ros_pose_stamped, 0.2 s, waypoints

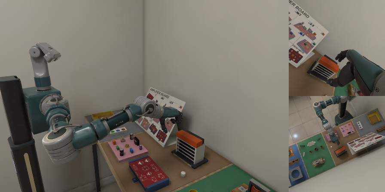R 440 -577 1024, 38 -6 -92, 91 -14 38, 70, tips 15 4 124, 24 89 125, 6 89 125, -10 40 66, -21 39 60. Base. Camera -185 -1053 1415, 65 70 -30, 73 -68 0
pose: {position: {x: 0.4404, y: -0.5771, z: 1.0238}, orientation: {x: 0.743, y: 0.640, z: 0.126, w: 0.148}}
gripper: {position: 0.0703}
thumb: {thumb_x: 0.0148, thumb_y: 0.0038, thumb_z: 0.1244}
index: {index_x: 0.0236, index_y: 0.0887, index_z: 0.1253}
middle: {middle_x: 0.0063, middle_y: 0.0894, middle_z: 0.1254}
ring: {ring_x: -0.0097, ring_y: 0.0402, ring_z: 0.0658}
little: {little_x: -0.0213, little_y: 0.0391, little_z: 0.0597}
base: {forward: 0.0000, left: 0.0000, turn_left: 0.000}

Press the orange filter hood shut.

finished: true
